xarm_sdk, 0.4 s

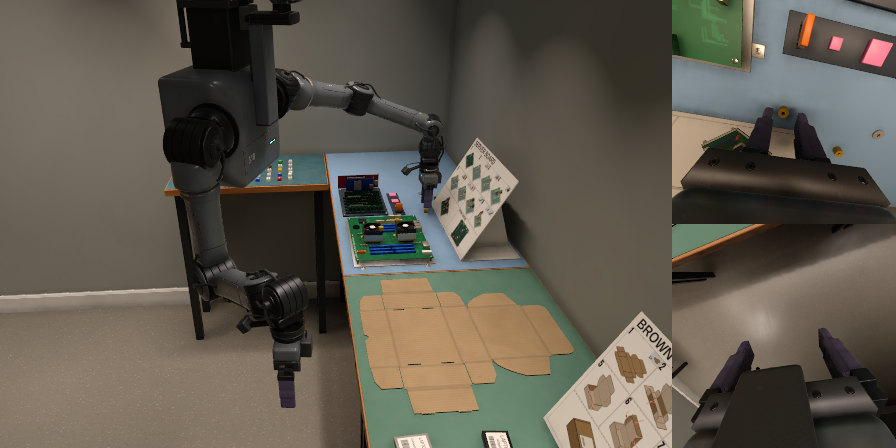R 313 -447 99, 0 0 -100, 24 -97 0, 94. L 438 641 42, 0 0 -100, -35 94 0, 32. Base. Camera 656 -1265 897, -25 86 -45, 96 28 -1
right.set_servo_cartesian([313.2, -447.3, 99.1, 179.8, -0.1, 13.9])
right.set_gripper_position(850)
left.set_servo_cartesian([438.4, 641.2, 41.5, -179.8, -0.2, -159.6])
left.set_gripper_position(289)
base.move(0.0, 0.0, 0.0)

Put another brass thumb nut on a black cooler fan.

right.set_servo_cartesian([313.2, -447.4, 99.2, 179.8, -0.1, 13.9])
left.set_servo_cartesian([439.2, 640.9, 24.5, -179.9, -0.2, -159.8])
base.move(0.2, 0.1, 0.0)
